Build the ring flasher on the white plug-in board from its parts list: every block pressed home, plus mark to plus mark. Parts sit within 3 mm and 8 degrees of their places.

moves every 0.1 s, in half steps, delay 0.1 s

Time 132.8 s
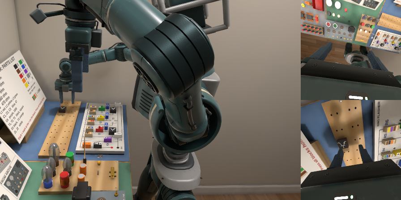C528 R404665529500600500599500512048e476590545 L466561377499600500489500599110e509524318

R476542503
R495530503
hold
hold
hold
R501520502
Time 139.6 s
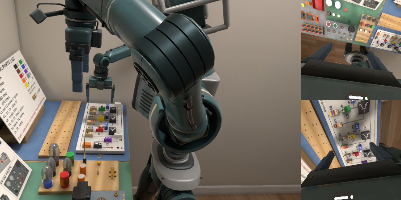C528 R453648511499600500599501512110e510578558 L466561377499600500489500599110e509524318

done
